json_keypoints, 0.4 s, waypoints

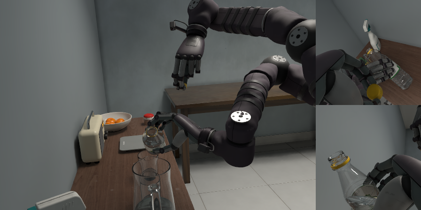R 612 150 1039, 84 30 -45, 53 -28 80, 50, tips 16 9 140, 21 73 141, 4 75 140, -13 72 135, -28 72 120. L 591 15 1180, 14 -3 -99, 27 -96 7, 23, tips 15 -22 140, 24 -61 140, 6 -59 139, -9 -36 57, -23 -36 51. Camera 115 723 1358, 61 -74 -27, -78 -62 -6
{"right": {"points": [511.0, 113.9, 1093.3, 593.5, 159.8, 1011.4, 630.5, 140.0, 1067.3], "thumb": [15.7, 8.9, 139.8], "index": [21.0, 73.0, 140.7], "middle": [4.4, 74.6, 140.0], "ring": [-12.7, 72.1, 135.2], "little": [-27.7, 72.0, 120.4]}, "left": {"points": [573.5, 18.3, 1298.9, 596.4, -5.4, 1181.6, 584.7, 35.6, 1178.8], "thumb": [15.1, -22.2, 139.6], "index": [23.8, -61.2, 140.4], "middle": [6.3, -58.6, 139.5], "ring": [-9.0, -36.4, 57.0], "little": [-23.1, -35.8, 51.3]}}

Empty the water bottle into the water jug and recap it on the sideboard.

{"right": {"points": [510.8, 113.9, 1093.8, 597.1, 157.7, 1017.6, 626.5, 142.0, 1062.2], "thumb": [15.0, 38.0, 134.8], "index": [19.7, 55.8, 136.3], "middle": [4.0, 67.1, 138.1], "ring": [-12.2, 67.7, 134.9], "little": [-27.7, 71.8, 120.4]}, "left": {"points": [573.4, 18.0, 1299.0, 594.2, 1.8, 1181.1, 586.8, 27.8, 1179.3], "thumb": [17.3, -42.2, 134.5], "index": [21.3, -47.4, 135.5], "middle": [6.2, -51.8, 136.4], "little": [-23.2, -34.9, 52.2]}}
